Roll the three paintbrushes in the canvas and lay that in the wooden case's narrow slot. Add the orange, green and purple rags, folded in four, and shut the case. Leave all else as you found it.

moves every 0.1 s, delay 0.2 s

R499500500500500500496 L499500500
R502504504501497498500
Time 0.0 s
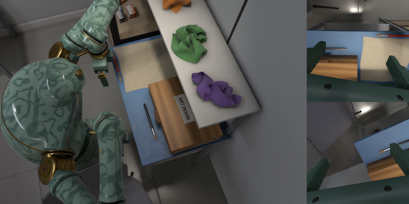C566 R469721306501600500492500600110e467694239 L454712378500600500492500600110e458685445

R508510511503492494495
R512515515504488492500 L500499500
R513516517504487491496
R512516517504487491500
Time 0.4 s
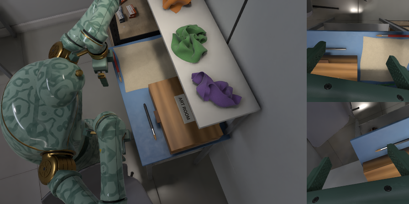C566 R471724308506600502484499599101e468695240 L454713378500600500492500600110e458685445

R511515517505488491496
R512515516505488491500
R512516516505487491496
R512516517504487491500
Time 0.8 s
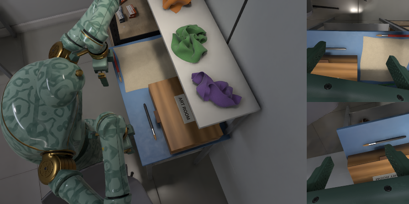C566 R477731315517598510466496594093e472700242 L454712378500600500492500600110e458685445

R512515517504488491495
R512515517504488491500
R512515517505487491496
R511516517505487491500
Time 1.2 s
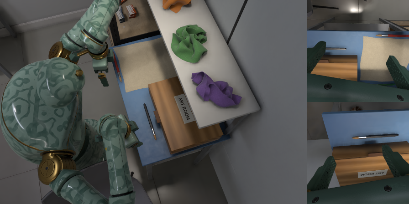C566 R482738322527594519449497586084e475705242 L454712378500600500492500600110e458685445

R511515517505488491494
R510517517506489491500
R508519517507490492494
R505521517509491493500
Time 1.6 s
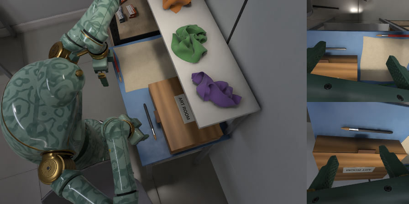C566 R487744330534589531434499575074e477711243 L454712378500600500492500600110e458685445

R504521517510491493494
R504521517510491493500
R504521518509491493494
R504521518509491493500
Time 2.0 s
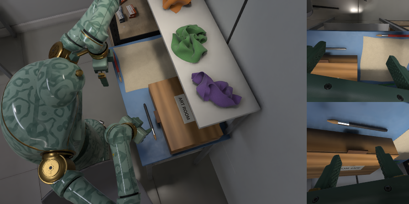C566 R490753337538580546424498565062e478721241 L454712378500600500492500600110e458685445

R504521517510492493494
R504522516510492493500
R504521516509491493500
R502516513507493494500
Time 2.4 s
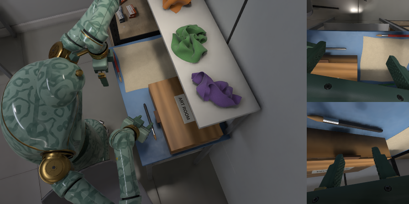C566 R492762344538569561416498555050e477733240 L454712378500600500492500600110e458685445

hold
R500501501
hold
hold
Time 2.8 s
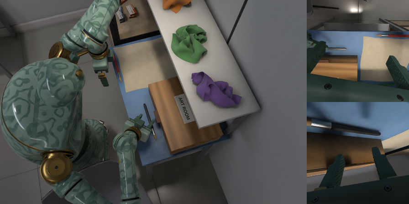C566 R493767349537562569412500548050e475742239 L454712378500600500492500600110e458685445

R501503501502500499500
R502509504504500497500
R506511508505500497500
R512508512505500497500
R511501511504500498500
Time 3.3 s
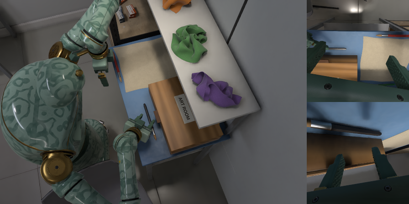C566 R494769349538559571412500548050e474745239 L454712378500600500492500600110e458685445

R505494506503500499500
R501489501503500498500
R501488500
R501488500502500499500
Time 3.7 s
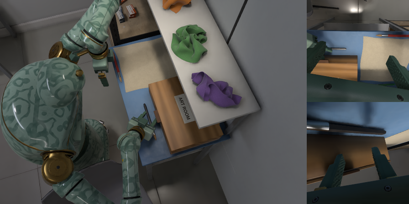C566 R497770353540554574412500548050e474748240 L454712378500600500492500600110e458685445

R501487500503500498500
R501488500504500498500
R501488500504500498500
R504486502504500498500
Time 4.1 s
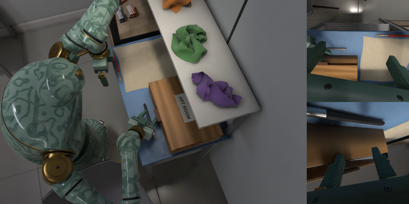C566 R498766353541550576412500548050e474747240 L454712378500600500492500600110e458685445

R510482504505500497500
R515477506507500496500
R518473506509500495500
R515478505508500496500
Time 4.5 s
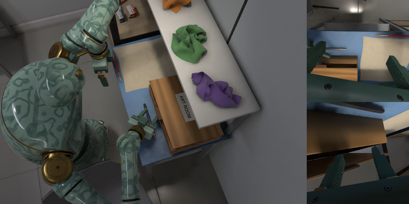C566 R499760354543544579412500548049e474747239 L454712378500600500492500600110e458685445

R509489503
L500500500
hold
hold
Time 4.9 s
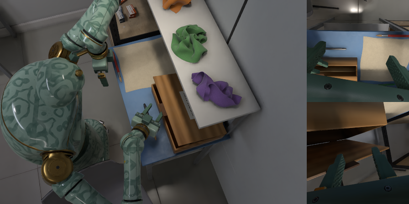C566 R504752355545534583412500548049e474747239 L454712378500600500492500600110e458685445

R506494502502500499500
R515484505505500497500
R522477507508500496500
R525476508509500496500
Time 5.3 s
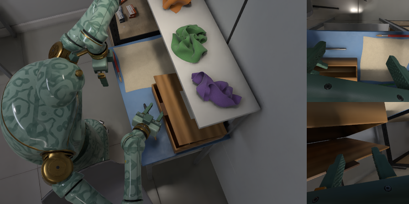C566 R506750356545532583412500548049e474747239 L454712378500600500492500600110e458685445

R524478508508501497500
R526481508507502500500
R526482509507502502500
R523481508507503502500
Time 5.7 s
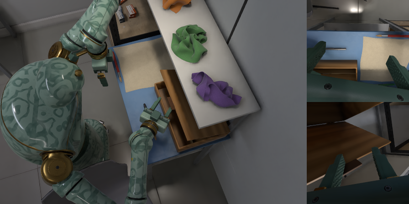C566 R515740359548520586413499549050e476747242 L453712378500600500492500600110e458685445

R522482507507504501500
R523483508507504502500
R523486508506503502500
R523490508505502502500
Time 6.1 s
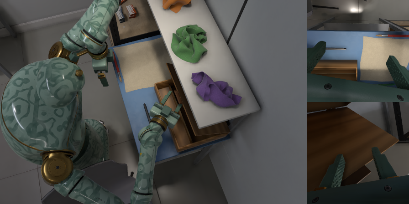C566 R525733362551513585415492552050e479747248 L454712378500600500492500600110e458685445

R524493507505502502500
R524494507505502503500
R524495508505502503500
R524494508505503502500
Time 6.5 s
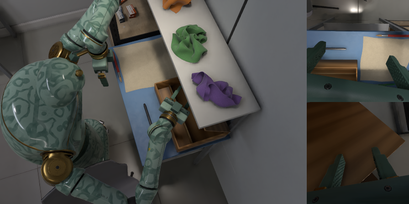C566 R535729365553508584417485554050e482748253 L454712378500600500492500600110e458685445

R523495507504502503500
R521497506504502503500
R519498505504502503500
R518499506503502503500
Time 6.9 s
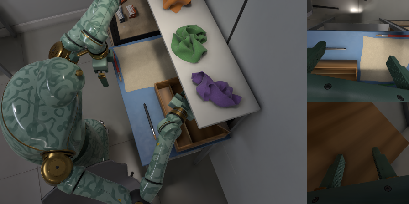C566 R545727368555505583419478555050e485747260 L454712378500600500492500600110e458685445

R518498506503501503500
R516499505502501503500
R515499504502502502500
R515500505501502502500
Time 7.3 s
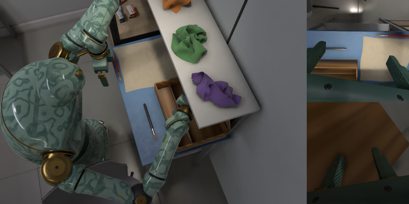C566 R553726370556503583421472555050e487746265 L454712378500600500492500600110e458685445

R511500504
R505499502
hold
hold
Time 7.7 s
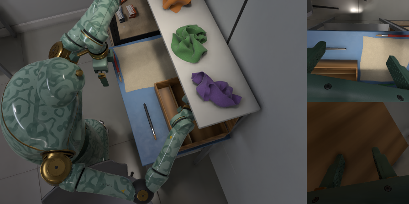C566 R559726372558504582423469556050e489745269 L454713378500600500492500600110e458685445

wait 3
R499499499
hold
hold
R497499500
R489500497
R479501494
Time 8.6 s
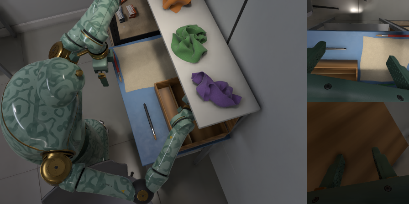C566 R559726372558504582423469556050e489744269 L454712378500600500492500600110e458685445

R474500492
R475500492
R484500495
R494500499501500500500
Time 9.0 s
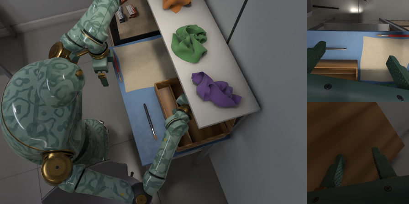C566 R552727370558504581423469556050e487748265 L454712378500600500492500600110e458685445

hold
hold
hold
R499499500
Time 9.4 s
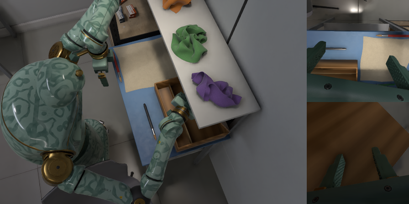C566 R548727369558503581423469556050e485751263 L454712378500600500492500600110e458685445

R503499501 L505505499500499498500
R509498503 L516515497501498496500
R515498505 L525523495501497494496
R517499506 L528526495501496493500
R516499506499500500500 L528525495501496493500
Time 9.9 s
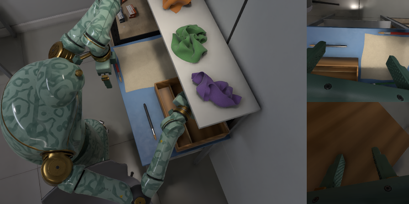C566 R550726369558503581423469556050e486750264 L458717377503600501490500600109e459686445

R515498505 L527524495501496493500
R512498504 L527524494501496493496
R506499502 L527525495501496492500
L527525495501497492500
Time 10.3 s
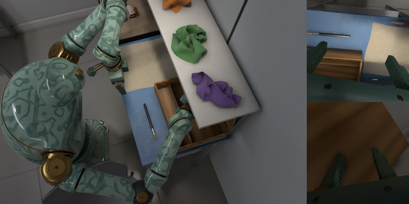C566 R557726372558504581423469556050e488745268 L470727375513599503484499599102e463691443

L527524495501497493500
L527523496501496493497
L529520498501497494500
L530518500501498494500
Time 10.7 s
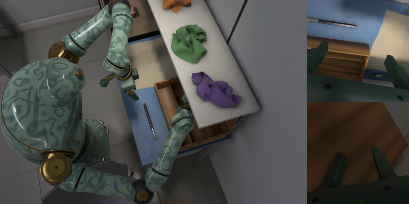C566 R558726372558504581423469556050e489744269 L482738373522597505479499598099e467695441

L530517501501498494500
L529517501501498494497e507512496
L529517501502497494500e508514497
L530517501502497494500e507510494
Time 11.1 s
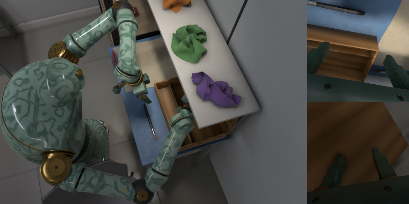C566 R558726372558504581423469556050e489744269 L494746373530595508475500597096e469699440

L530517501501498494500e506510495
L523513501501499495500
L511506501
L502500500
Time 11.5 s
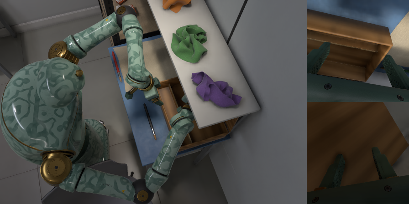C566 R558726372558504581423469556050e489744269 L507754373536593511472500596096e472704438

hold
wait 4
L499499499
hold
hold
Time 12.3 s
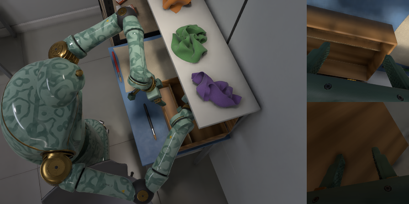C566 R558726372558504581423469556050e489744269 L508754373538592511472500596096e473705437

hold
L511513502500499498500
L520526503501499497500
L518529503
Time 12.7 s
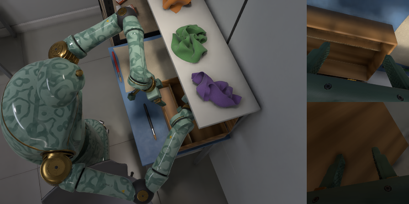C566 R558726372558504581423469556050e489744269 L509754373538592511472500596096e473705437

L509523502
L503520501
L502520501
L498512500
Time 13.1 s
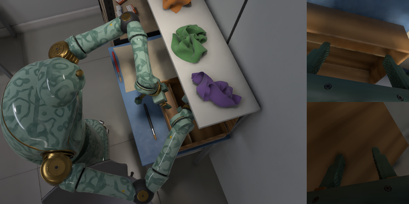C566 R558726372558504581423469556050e489744269 L515766374540591513471500596096e475711436

L493504498
L491499497
L490499497
L488500497
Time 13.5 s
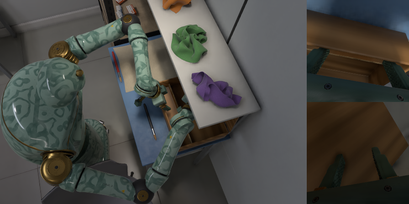C566 R558726372558504581423469556050e489744269 L514770374540591513470500596096e476714437

L486501496
L486501496
L487501496
L487501496
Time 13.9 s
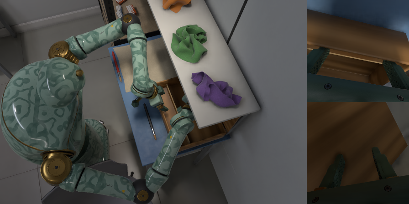C566 R558726372558504581423469556050e489744269 L511770373541590513470500595096e476713436

L487501496
hold
hold
hold
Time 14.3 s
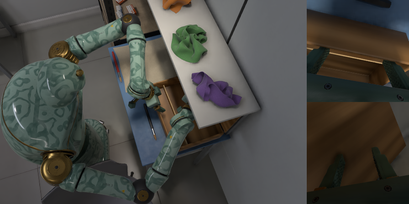C566 R558726372558504581423469556050e489744269 L508770372541590512469501595096e476713436

R500499500 L494501499
L491501498501502501500
R500499500 L490501497e501503500
R500498500 L491501497
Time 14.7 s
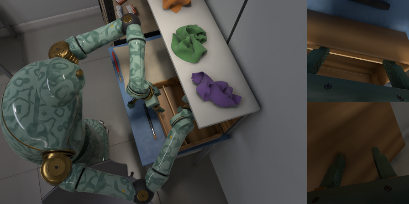C566 R559726372558504581423469556050e489744269 L507770371541590512469501595096e476713436

R500498500 L498499499
R498499500 L504495502
R493500498 L503485502
R487500496 L496475501
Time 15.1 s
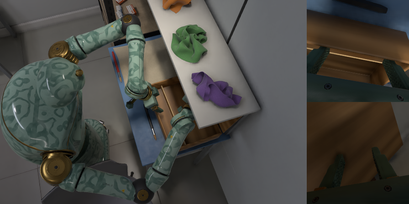C566 R559726372558504581423469556050e489744269 L506769371540591512470501595096e476713436

R484499494 L491471500
R484499495 L490472500
R490500498 L493483500
R496500499 L497493500
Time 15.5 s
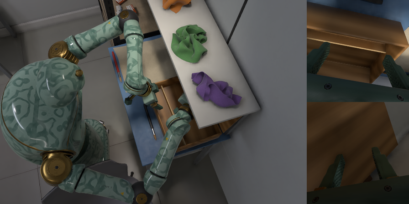C566 R554726370558504581423469556050e488746267 L505760371541591512471500596096e474708436

R499500500
hold
hold
hold
R487500482499499504500e494501481 L497498499500500501495
